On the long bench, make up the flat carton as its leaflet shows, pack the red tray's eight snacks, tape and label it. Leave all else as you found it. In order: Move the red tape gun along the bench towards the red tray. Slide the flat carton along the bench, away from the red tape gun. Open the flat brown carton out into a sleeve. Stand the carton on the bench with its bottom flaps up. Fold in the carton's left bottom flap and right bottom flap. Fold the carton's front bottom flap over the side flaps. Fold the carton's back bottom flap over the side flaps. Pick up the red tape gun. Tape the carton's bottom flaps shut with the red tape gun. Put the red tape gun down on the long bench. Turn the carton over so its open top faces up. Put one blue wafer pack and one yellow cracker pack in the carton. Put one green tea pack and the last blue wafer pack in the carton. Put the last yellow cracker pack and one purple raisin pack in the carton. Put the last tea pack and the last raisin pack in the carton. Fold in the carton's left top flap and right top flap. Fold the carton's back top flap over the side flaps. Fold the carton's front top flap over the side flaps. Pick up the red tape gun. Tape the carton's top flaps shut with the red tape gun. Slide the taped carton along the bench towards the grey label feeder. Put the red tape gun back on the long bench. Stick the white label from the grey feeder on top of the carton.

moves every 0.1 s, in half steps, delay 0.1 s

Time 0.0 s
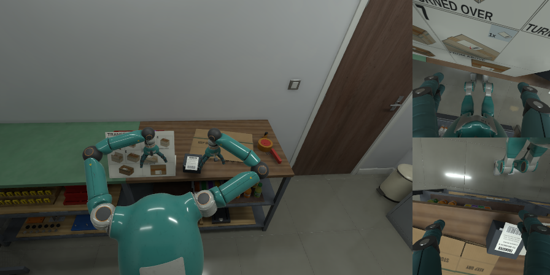C541 R518747466500600501403500474126t500425646i512574647m488574647e578717431 L428756475500600501597500526126t500575645i512426647m488426647e361711445

hold
E508501
E529503
E559506
E592509
E619512
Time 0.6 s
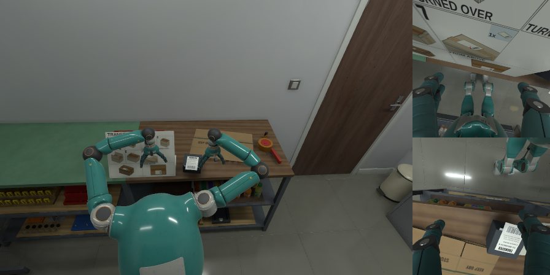C541 R518747466500600501403500474126t500425646i512574647m488574647e578717431 L429756475500600501597500526126t500575645i512426647m488426647e361711445

E639514
E649515
E649514
E639513
E617511
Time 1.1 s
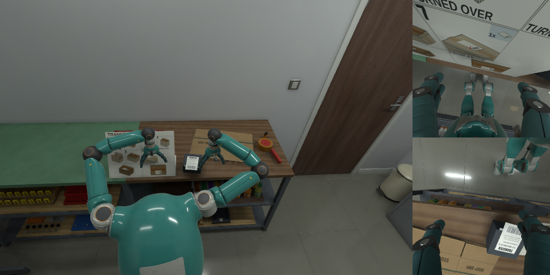C541 R518747466500600501403500474126t500425646i512574647m488574647e578717431 L428756475500600501597500526126t500575645i512426647m488426647e361711445

E588509
E553506
hold
hold
hold
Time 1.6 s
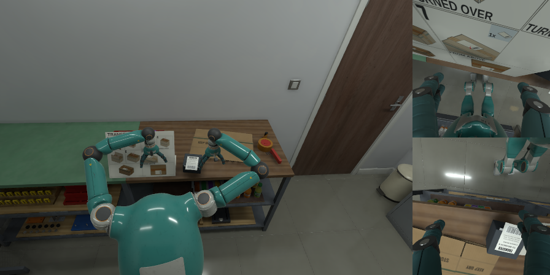C541 R518747466500600501403500474126t500425646i512574647m488574647e578717431 L428756475500600501597500526126t500575645i512426647m488426647e361711445

hold
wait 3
R500494500e500498503 L500492500e501500502
R502480499e500490503 L500480500e503496503
R502466499501500502500e498476501 L502466499e504486502
R499456498e498468501 L502454499503500500500e504476499
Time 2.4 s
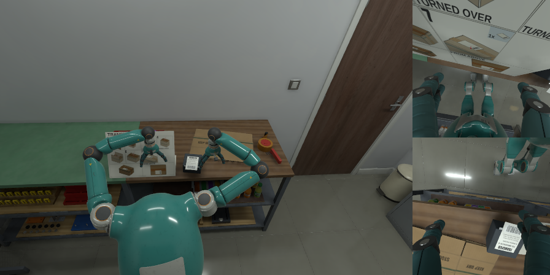C541 R518745466500600501403500474126t500425646i512574647m488574647e578717432 L428753475500600501597500526126t500575645i512426647m488426647e362711445

R499452498e497462503 L500450500e506470498
R499458498502500499500e499460498 L499456498e505468496
R500458500e500458494 L499460498e505464493
R502464499e501458492 L502464499e505464493
R502464499e501456489 L502464499e506464492
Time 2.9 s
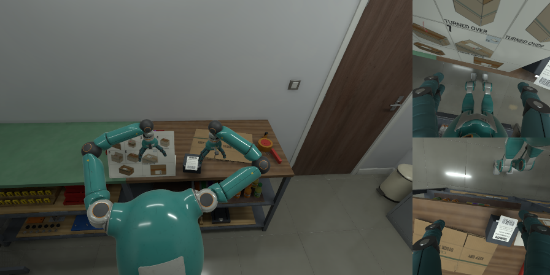C541 R518732466500600503403500475126t500425646i512574647m488574647e577706431 L428740474500600502597499526126t500575645i512426647m488426647e363702444

R499464498501500502500e502454487 L500464500501500502500e505464490
R499462498e501452486 L500462500e505462488
R500460500e500448484 L502458499e505458485
R500462500e500444482 L502460499e506458482
R500462497e500438479 L500462500502500499500e506456479
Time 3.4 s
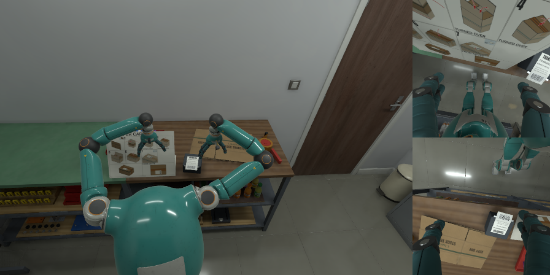C541 R518722466499600503403500475126t500425646i512574647m488574647e577693428 L429729474499600502597500526126t500575645i512426647m488426647e365691441

R499458498e498432476 L500460500e509454477
R498460501e494424471 L500462500500500500500e513456473
R500470503e489414462 L498472501497500500500e518460472
R498486504497500500500e483414459 L498490504e516476476
R499506508e483442475 L498506504497500500500
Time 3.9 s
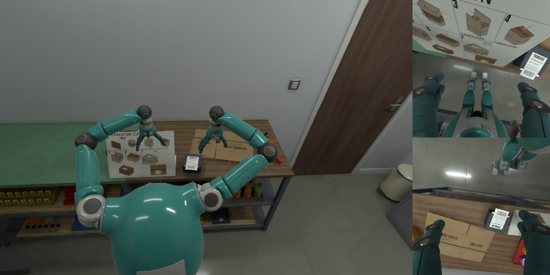C541 R518710465499600504403500474126t500425646i512574647m488574647e576673420 L429719474500600502597500526126t500575645i512426647m488426647e368679434

R501510507496502498500 L498512504497500500500
R503506503
hold
hold
hold
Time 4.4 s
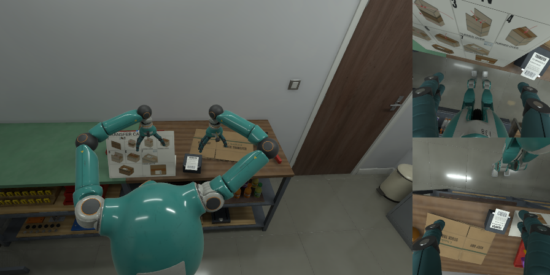C541 R518711467500600501403500475126t500425646i512574647m488574647e573665418 L428720475500600500597500526126t500575645i512426647m488426647e369679433

B500499500
B500497501
B499494501
B499491501
L502496499500500500500 B498489502
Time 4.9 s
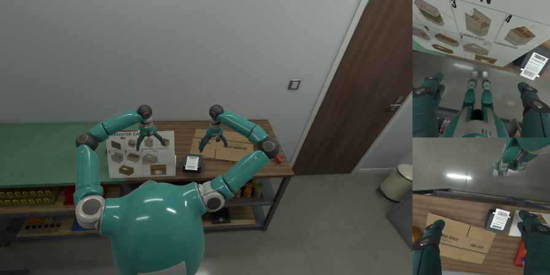C541 R519711467500600501403500475126t500425646i512574647m488574647e575665418 L429720475500600501597500526126t500575645i512426647m488426647e370679433

B498487503
B498484503
B498481503
B498479504
B497478504
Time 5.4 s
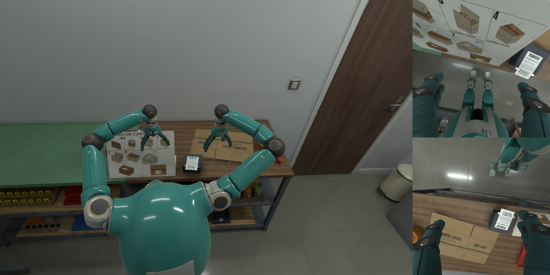C541 R526711468500600501404500474126t500425646i512574647m488574647e582665420 L436720476500600500596500527126t500575645i512426647m488426647e378679433

B497475504
R499498498 B496473505
B496471505
L503500500 B496470505
B496468506
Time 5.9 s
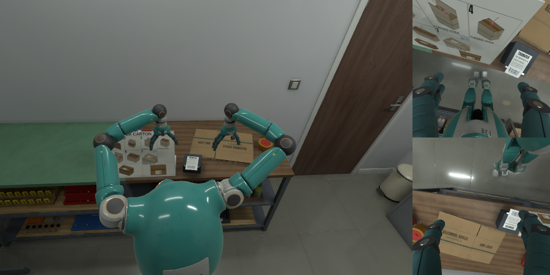C541 R539711472500600501404500472126t500425646i512574647m488574647e595665424 L449720477500600500596500528126t500575645i512426647m488426647e391679433

B496466507
B496465506
B496464506
B496463507
B495463507
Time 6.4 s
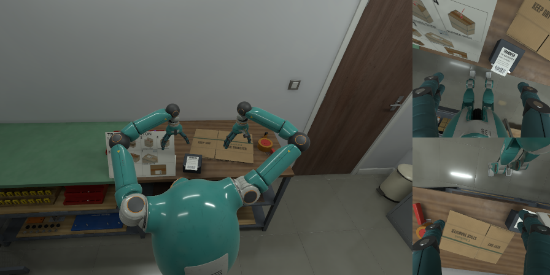C541 R555711476500600501405500470126t500425646i512574647m488574647e613665430 L465720480500600501595500531126t500575645i512426647m488426647e408679435

B495462507
B495461507
B495461507
B495461507
B495461507
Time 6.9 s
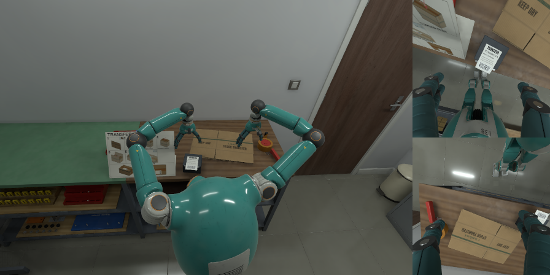C541 R574711482500600501406500467126t500425646i512574647m488574647e632665438 L483720483500600501594500533126t500575645i512426647m488426647e427679436

B496461507
B496462507
B495462507
B495462507
B495464506
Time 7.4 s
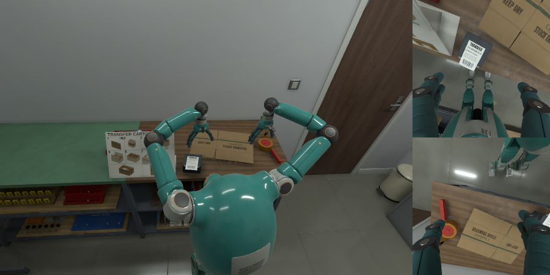C541 R592711489500600501406500465126t500425646i512574647m488574647e652665446 L502720487500600500593500536126t500575645i512426647m488426647e447679439

B496465506
B496466506
B496468506
B496470506
B497471505
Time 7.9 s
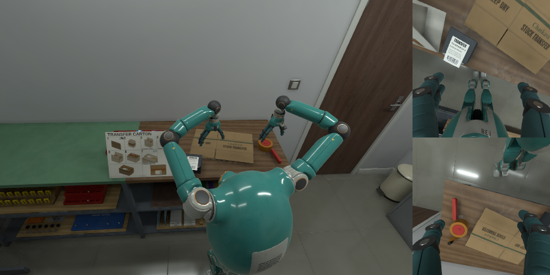C541 R608711495500600501407500462126t500425646i512574647m488574647e669665453 L518720491500600500592500538126t500575645i512426647m488426647e465679441

B497473505
B497475504
B497477504
B497478504
B497481504
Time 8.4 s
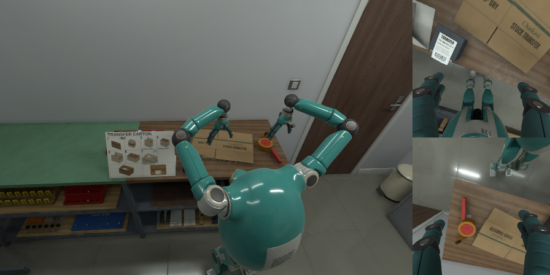C541 R621711499500600501408500461126t500425646i512574647m488574647e682665459 L531720494500600501592500540126t500575645i512426647m488426647e478679444

B498484503
B498486502
B499488502
B499491502
B499494501
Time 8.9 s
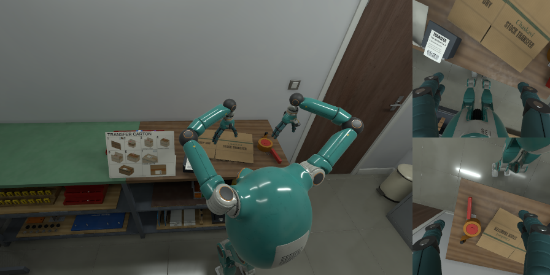C541 R628711502500600501409500460126t500425646i512574647m488574647e690665463 L538720496500600501591500541126t500575645i512426647m488426647e486679445

B499496500
hold
hold
hold
hold
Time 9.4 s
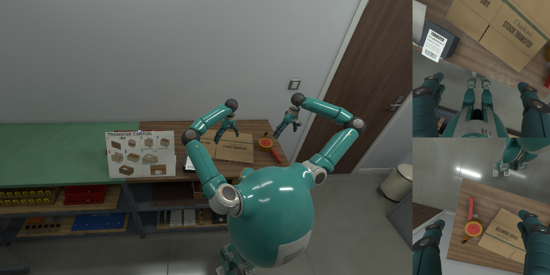C541 R630711503500600501409500459126t500425646i512574647m488574647e692665463 L540720497500600501591500541126t500575645i512426647m488426647e488679445

R497500499499498503500
R493502497497496507500
R487506494495494510500
R480508491493492516500
R472510489490488522500e511510495
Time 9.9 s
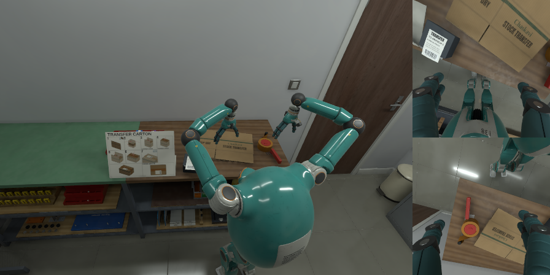C541 R628712502495600499410495457126t500425646i512574647m488574647e693666464 L540720497500600501591500541126t500575645i512426647m488426647e488679445

R466508486490486530500e510508494
R458504486489484535500e513512494
R451500485490484541500e514518496
R445496487492486547500e515522498
R440486490491486555500
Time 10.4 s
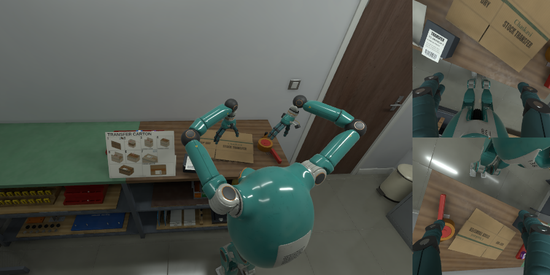C541 R617713498467594487422466447126t500425646i512574647m488574647e696669463 L540720497500600501591500541126t500575645i512426647m488426647e488679445

R439478495492490559500
R439470504495496561500
R439460516499502567500
R446452531500508568500e517536501
R454448547501516567500e516538507
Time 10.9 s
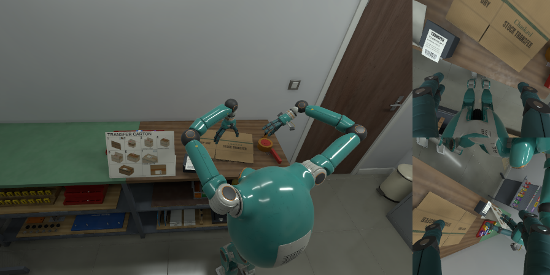C541 R598706498424561479458428445126t500425646i512574647m488574647e700677462 L540720497500600501591500541126t500575645i512426647m488426647e488679445

R464452564502526564500e516544511
R476460580501536558500e513548511
R487476597499546552500e510548513
R499506609493552539500e506552517
R509528614490556525500e503546517
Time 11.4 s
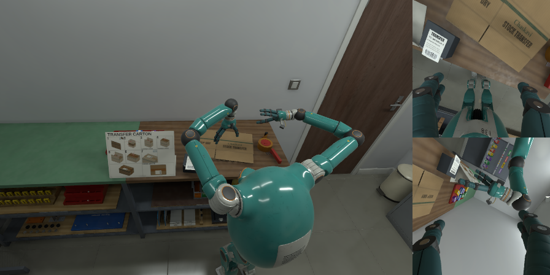C541 R589693517401510505489414450126t500425646i512574647m488574647e703688465 L540720497500600501591500541126t500575645i512426647m488426647e488679445

R515554613487556510500e497540523
R518572606488554496500e490538522
R516580596488550484500
R515576582489542474500e483516529 Le500500500
R517570567491536466500e478506530
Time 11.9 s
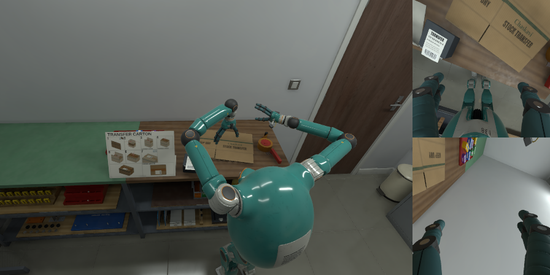C541 R593708548414507551474409468126t500425646i512574647m488574647e701699471 L540720497500600500591500541126t500575645i512426647m488426647e487679446

R518578548487528459500e479500527
R515582533483520457500e477498528
R516576518482514452500e476490526
R516584504480508449500e475492527
R520572495480502449500e473492528
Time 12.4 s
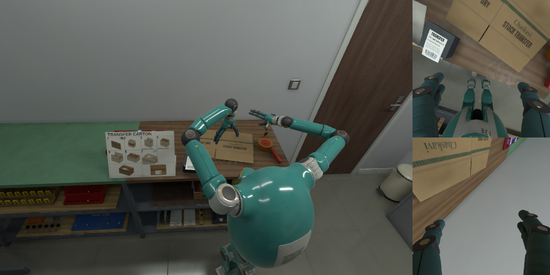C541 R598730560438543566435424489126t500425646i512574647m488574647e695699479 L540720497500600500591500541126t500575645i512426647m488426647e488679445

R525570487476498449500e473488526
R532562487474496450500e472482524
R541538491475492452500e473480521
R547542485469490453500e474486523
R547526485469488458500e475482520
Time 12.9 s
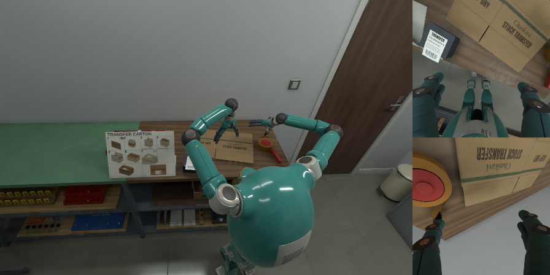C541 R607748558467579551408462499126t500425646i512574647m488574647e688695486 L540719497500600501591500541126t500575645i512426647m488426647e488678445

R542510481471484464500e475482517
R538500477471482471500e478480514
R533498473471482476500e478484514
R527490474473484479500e480482510
R520488476474484485500e482482509
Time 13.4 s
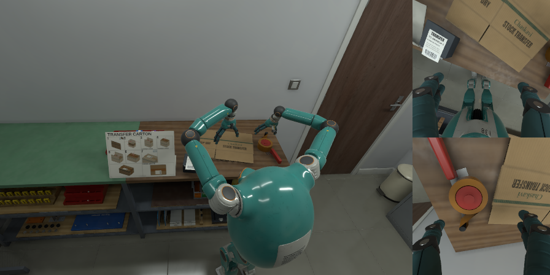C541 R619752551490597523401492491126t500425646i512574647m488574647e682690490 L540720496500600501591500541126t500575645i512426647m488426647e488679445

R517486478478486488500e485486507
R512488481482488490500e486492508
R509486485485490495500e492488502
R507492489489492497500
R504492495495496499500
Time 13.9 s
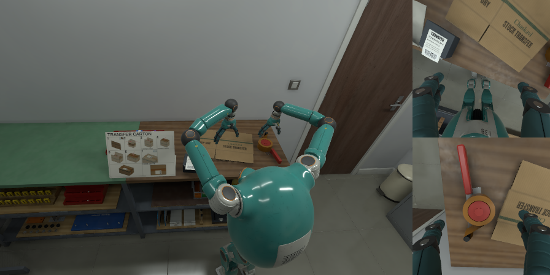C541 R624748545499600503402500479126t500425646i512574647m488574647e678686492 L540720497500600500591500541126t500575645i512426647m488426647e488679445

hold
R500500500
hold
hold
R501520506
R500542516
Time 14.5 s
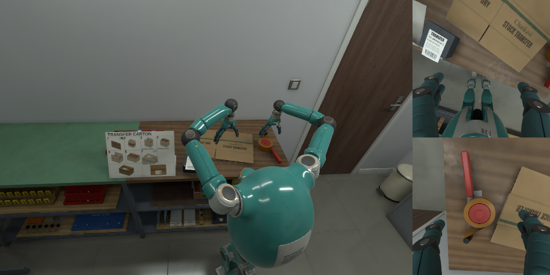C541 R624747544500600500403500477126t500425646i512574647m488574647e678686492 L540720497500600501591500541126t500575645i512426647m488426647e488679445

R500562523499502498500
R500574523
R501576521500502500500
R500570516e487524513
R499562510
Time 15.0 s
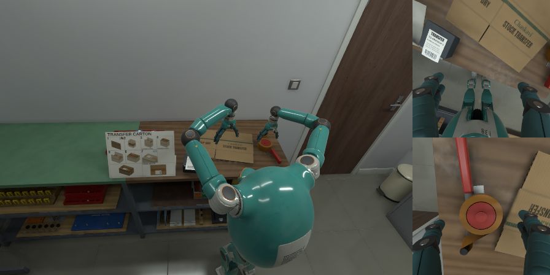C541 R624764549500600499402500478126t500425646i512574647m488574647e674693496 L540720497500600501591500541126t500575645i512426647m488426647e488679445

R500552504
R501538502
R500528500
R500516500
hold
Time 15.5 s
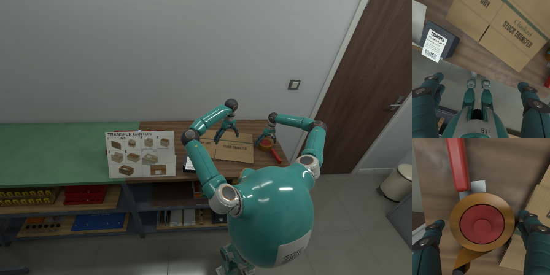C541 R624777551500600500402500478126t500425646i512574647m488574647e672698497 L540720497500600501591500541126t500575645i512426647m488426647e488679445

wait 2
Rt500505500i500495500m500495500
hold
Rt500504500i500496500m500496500
Rt500504500i500496500m500496500
Ri500496500m500496500
Rt500503500i500496500m500496500
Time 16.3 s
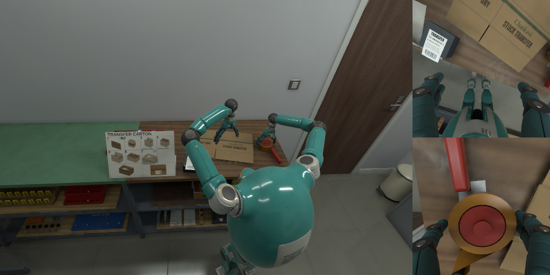C541 R624778551500600500402500478118t500432646i512567647m488567647e672698497 L540720497500600501591500541126t500575645i512426647m488426647e488679446

Rt500503500i500496500m500496500
Ri500496500m500496500
Rt500503500i500496500m500496500
Rt500503500i500496500m500496500
Rt500503500m500502500
Rt500503500i500496500
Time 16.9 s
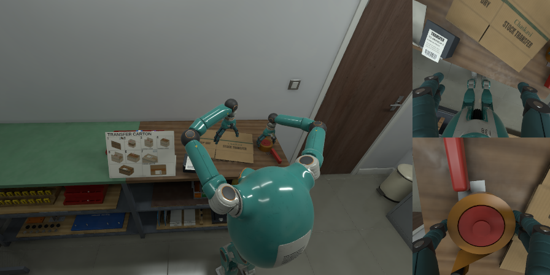C541 R624778551500600500402500478105t500438646i512559647m488560647e672698497 L540720497500600501591500541126t500575645i512426647m488426647e488679446

Rt500503500i500501500
Rt500504500i500497500m500496500
Rt500517501i500486501m500485501
Rt500529500i500475501m500476502
Rt500534499i500472500m500475501
Rt500535498i500471499m500474500
hold
Rm500474500
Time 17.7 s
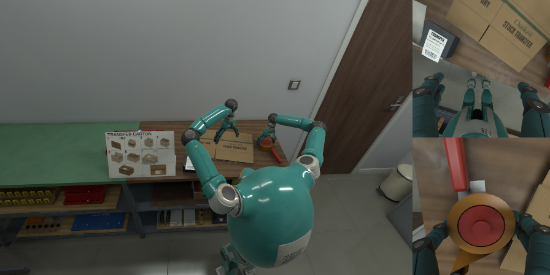C541 R624778551500600500402500478099t500442646i512557647m488558647e672698497 L540720497500600501591500541126t500575645i512426647m488426647e488679445

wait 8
R500492500
R500476500
R499452503501502502500
R500434504500504500500
R505436511500512500500
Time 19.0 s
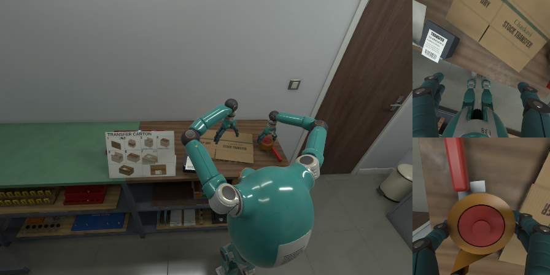C541 R625771551500600500402500479099t500442646i512557647m488558647e673696497 L540720497500600501591500541126t500575645i512426647m488426647e488679446

R510452524500522500500
R515474533499530498500
R515488536499532498500e480496510
R514496534500530500500e480500510
R514496534500530500500e480504510
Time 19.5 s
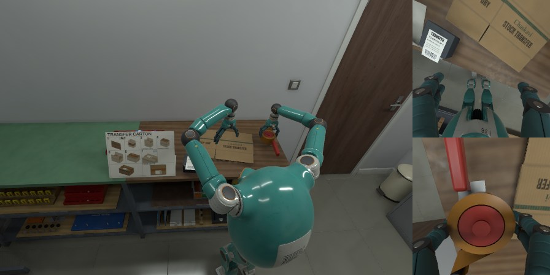C541 R628763558501600500400501503099t500442646i512557647m488558647e671693498 L540720497500600501591500541126t500575645i512426647m488426647e488679446

R514498534500532500500e478506511
R514502534500532500500e477508512
R515498536500530500500
R516498534500530500500
R513500529499528498500
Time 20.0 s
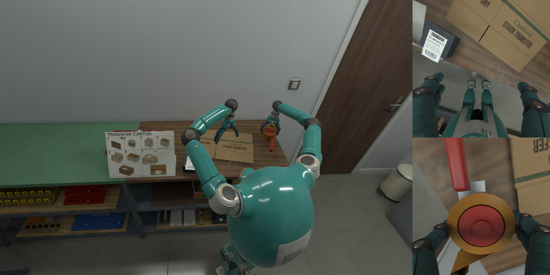C541 R632762568500600500406500533099t500442646i512557647m488558647e665695501 L540720497500600501591500541126t500575645i512426647m488426647e488679445

R511498526499526498500
R507498519502518499500
R502498508
hold
R500496500500500500500
hold
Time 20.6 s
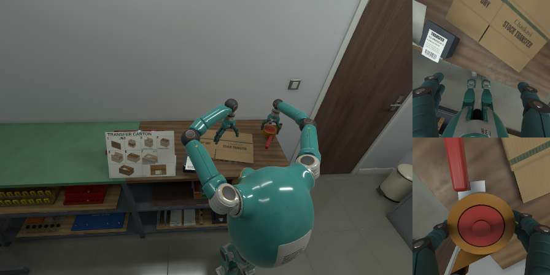C541 R634763573500600500412500548099t500442646i512557647m488558647e659698503 L540720497500600501591500541126t500575645i512426647m488426647e488679445

hold
B501501501
B502505504
B504511508
B507518512
B509523516
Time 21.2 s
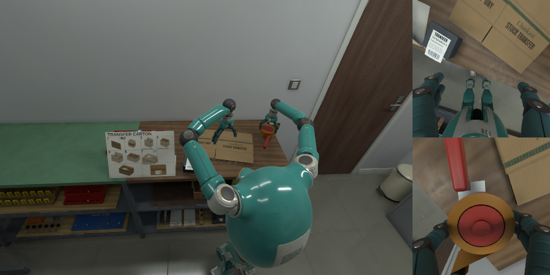C541 R628763574500600500411500546099t500442646i512557647m488558647e655698504 L535720496500600501591500543126t500575645i512426647m488426647e485679444

B511527519
B513530522
B513533523
B513534524
B514535525
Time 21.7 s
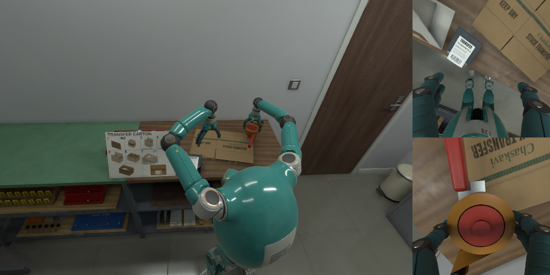C541 R596763576500600500408500539099t500442646i512557647m488558647e630698508 L509720491500600500587500550126t500575645i512426647m488426647e465679436

B514535525
B513533523
B512530521
B511526519
B509522516
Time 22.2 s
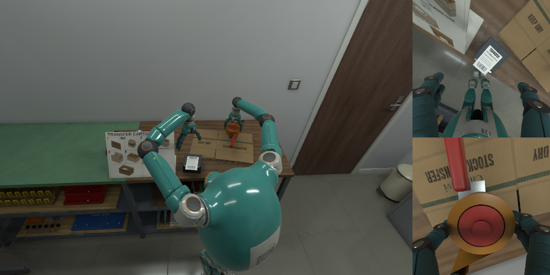C541 R559763575501600500405501531099t500442646i512557647m488558647e600698511 L481720482500600501582500557126t500575645i512426647m488426647e442679423

B507517512
B504512508
B502506505
B503503503
B507506506
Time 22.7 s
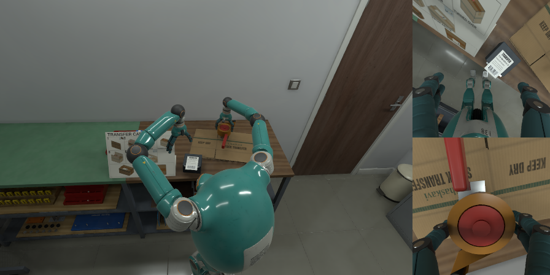C541 R545763573500600500404500527099t500442646i512557647m488558647e586698511 L470720478500600501580500560126t500575645i512426647m488426647e431679417

B513514512
B519521518
B524527523
B528531526
B531533528
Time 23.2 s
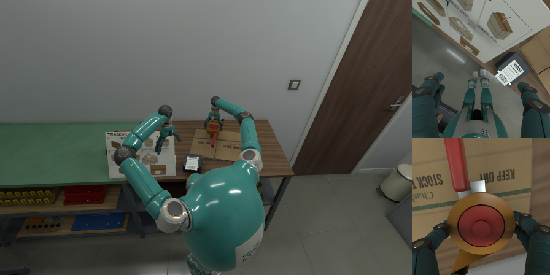C541 R520763575500600500402500521099t500442646i512557647m488558647e567698514 L451720475500600501576500565126t500575645i512426647m488426647e418679412

B531534529
B530534529
B529531528
B526528525
B521523520
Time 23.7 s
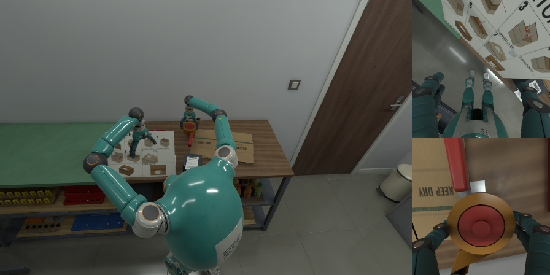C541 R475762574500600500401500510099t500442646i512557647m488558647e528698519 L417720467500600501568500573126t500575645i512426647m488426647e392679401

B515517514
B509510509
hold
hold
hold
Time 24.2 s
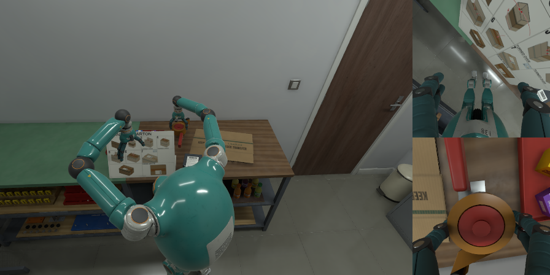C541 R459763572501600500400501506099t500442646i512557647m488558647e511698519 L405720463500600501565500576126t500575645i512426647m488426647e380679395

hold
hold
hold
hold
hold
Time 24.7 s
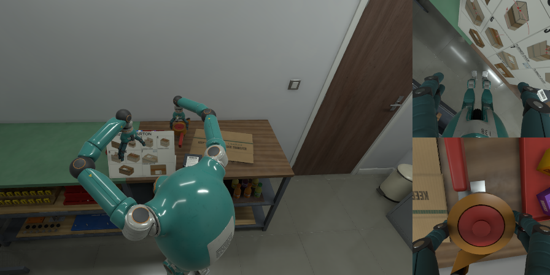C541 R459763573500600500400500506099t500442646i512557647m488558647e512698519 L406720463500600500565500576126t500575645i512426647m488426647e381679395

R500514500
R500532500500498500500
R500542500
R500540500500498500500
R500536500
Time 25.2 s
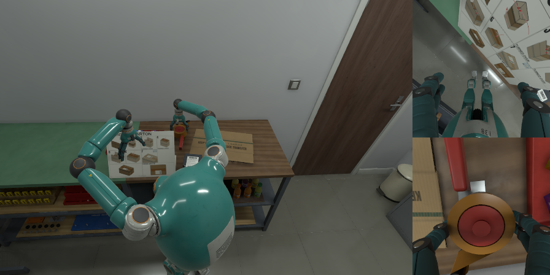C541 R459770573500600500400500505099t500442646i512557647m488558647e511701520 L406720464500600500565500576126t500575645i512426647m488426647e380679395

R500532500500498500500
R500524500
R500516500
R500506500
hold
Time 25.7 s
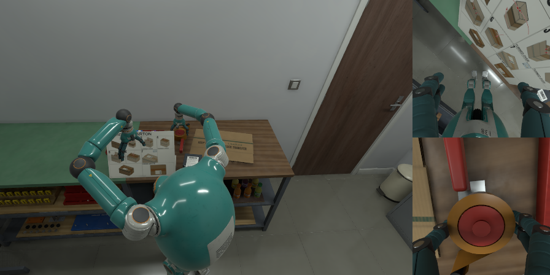C541 R459778573500600500400500504099t500442646i512557647m488558647e510705519 L406720463500600501565500576126t500575645i512426647m488426647e380679395

hold
R502502500t500527500i500478501m500481501
Rt500509501i500492501m500494501
Rt500499500i500501500m500501500
Rt500498500i500502500m500502500
Rt500497500i500503500m500503500
Rt500496500i500503500m500504500
